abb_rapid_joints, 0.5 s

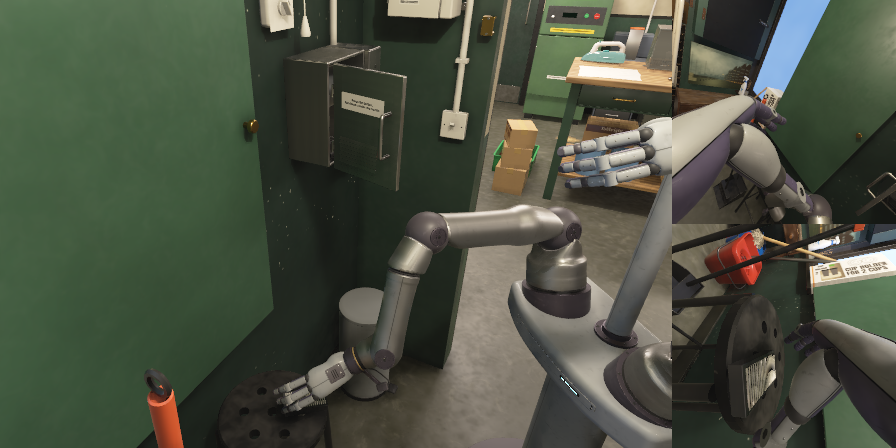R joints -9 78 85 30 -49 -84, 679 -152 629, 48 -52 -71, 82 56 14, 106, tips 17 -22 130, 29 124 131, 6 125 132, -19 126 128. L joints -86 -26 131 -71 71 146, 262 75 1315, 48 -76 -44, -86 -50 -9, 106, tips 17 12 136, 28 -115 137, 6 -116 138, -18 -116 134. Camera 760 614 1563, -18 -84 -51, -98 21 0
T_ROB_R: MoveAbsJ [-9.3,77.8,84.7,29.7,-49.1,-83.9], vmax, fine, tool0;
T_ROB_R: g_MoveTo 105.6;
T_ROB_R: Set_thumb [16.7,-21.8,130.1];
T_ROB_R: Set_index [29.4,124.2,131.5];
T_ROB_R: Set_middle [5.5,125.5,132.0];
T_ROB_R: Set_ring [-18.6,125.7,128.5];
T_ROB_L: MoveAbsJ [-86.0,-26.3,130.6,-70.7,70.6,146.3], vmax, fine, tool0;
T_ROB_L: g_MoveTo 105.6;
T_ROB_L: Set_thumb [16.5,12.1,135.8];
T_ROB_L: Set_index [28.4,-114.9,137.3];
T_ROB_L: Set_middle [5.5,-115.6,137.8];
T_ROB_L: Set_ring [-17.6,-116.1,133.8];

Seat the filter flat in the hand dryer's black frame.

T_ROB_R: MoveAbsJ [-12.1,81.8,65.8,64.0,-47.5,-101.3], vmax, fine, tool0;
T_ROB_R: Set_thumb [16.5,-22.4,130.7];
T_ROB_R: Set_index [29.9,124.3,131.4];
T_ROB_R: Set_middle [5.5,125.1,131.7];
T_ROB_R: Set_ring [-18.4,125.9,128.4];
